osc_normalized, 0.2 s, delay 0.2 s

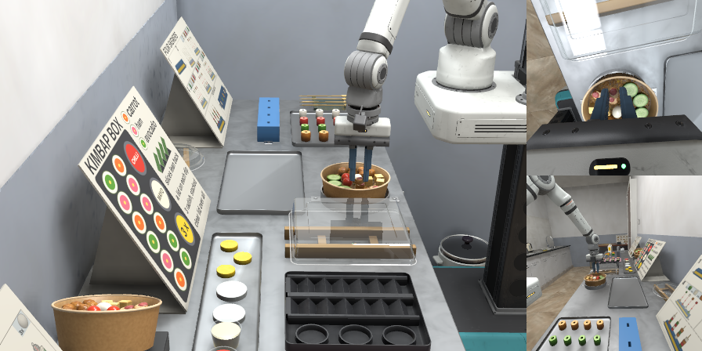R 383 472 84, 1 0 -100, 100 -10 1, 17. Base. Camera 558 1808 664, 2 -92 -40, -100 -2 0

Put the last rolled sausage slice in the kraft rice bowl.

[-0.003, 0.003, -0.048, 0.000, 0.000, 0.000, 0.74, 0.000, 0.000, 0.000]
